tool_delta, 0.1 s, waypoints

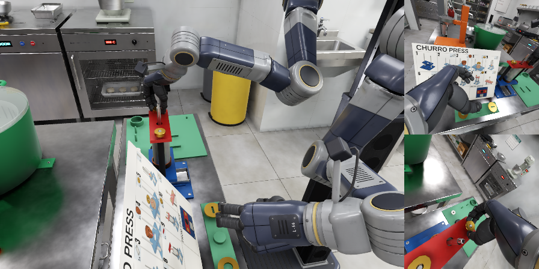R -118 391 665, 0 100 1, -66 -1 75, 19, tips 7 28 123, 24 60 124, 6 63 125, -10 43 56, -22 41 51. L 91 392 315, -20 67 72, 96 0 27, 59, tips 15 -9 124, 23 -84 125, 6 -84 125, -10 -41 66, -21 -39 60. Base. Camera 643, 2 59 81, 100 -4 0

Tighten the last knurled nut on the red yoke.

R502500499500500508486t522535485i497488496m499480490r500500500l501500500 L500499500500500500499t500501500i501501500m500500500r500500500l500500500 B500500500
